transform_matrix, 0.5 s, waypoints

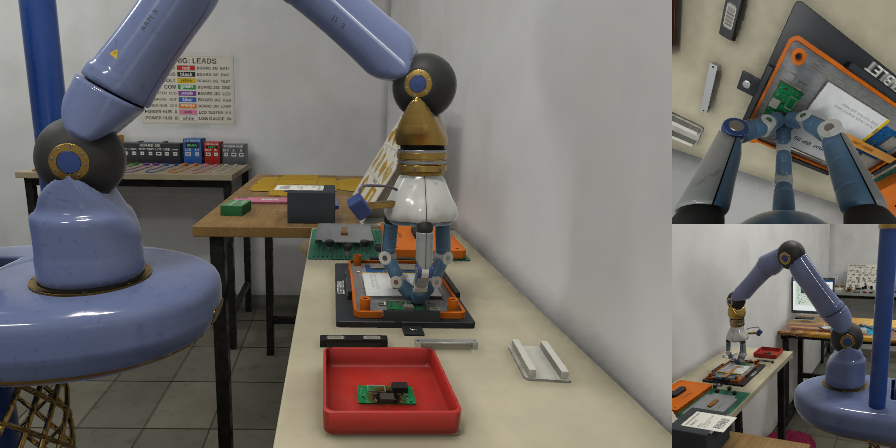R 510 -84 830, 1 -3 -100, 2 100 -3, 1, tips 0 -9 145, 7 5 146, -7 3 145. Base. Camera 398 -673 1047, 1 98 -22, 100 -1 1
matrix: -1.000 0.016 0.012 0.510 0.016 0.999 -0.031 -0.084 -0.012 -0.031 -0.999 0.830; gripper: 0.001; thumb: 0.000 -0.009 0.145; index: 0.007 0.005 0.146; middle: -0.007 0.003 0.145
base: 0.000 0.000 0.000

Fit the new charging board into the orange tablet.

matrix: -1.000 0.016 0.012 0.510 0.016 0.999 -0.031 -0.085 -0.012 -0.030 -0.999 0.820; gripper: 0.000; thumb: 0.000 0.000 0.141; index: -0.005 -0.002 0.138; middle: 0.005 -0.002 0.138
